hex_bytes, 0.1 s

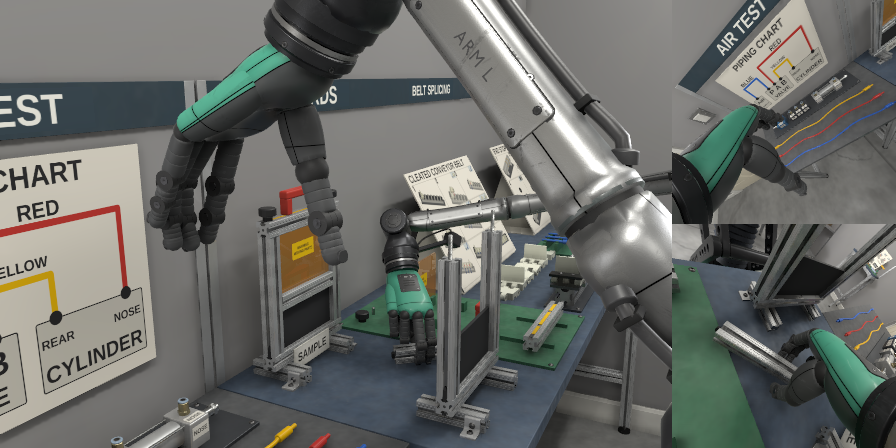R 133 453 1033, 1 100 3, 12 3 -99, 40, tips 15 20 124, 24 74 125, 6 74 125, -10 40 66, -21 39 60. L -54 105 439, 0 100 0, 85 0 -52, 96, tips 15 12 123, 21 -106 124, 4 -106 125, -13 -107 122, -28 -104 102. Base. Camera 465, 0 21 98, 100 2 0

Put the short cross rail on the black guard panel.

85480A80480080080096E800800800800800800800800800800800800800800800800800800800800800000800800800800800800800800800800800800800800800800800800
